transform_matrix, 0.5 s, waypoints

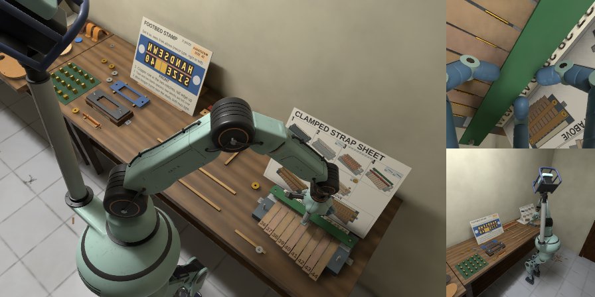R 376 -414 881, 10 0 -99, 99 -1 10, 40, tips 0 -32 134, 21 14 132, -22 14 132. Base. Camera -245 -525 1954, 48 39 -79, 63 -77 0
matrix: 0.007 0.995 0.101 0.376 1.000 -0.007 0.003 -0.414 0.003 0.101 -0.995 0.881; gripper: 0.040; thumb: 0.000 -0.032 0.134; index: 0.021 0.014 0.132; middle: -0.022 0.014 0.132
base: 0.000 0.000 0.000

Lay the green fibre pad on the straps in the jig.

matrix: 0.007 0.995 0.100 0.377 1.000 -0.007 0.003 -0.415 0.004 0.100 -0.995 0.881; gripper: 0.036; thumb: 0.000 -0.030 0.133; index: 0.021 0.012 0.132; middle: -0.021 0.012 0.132
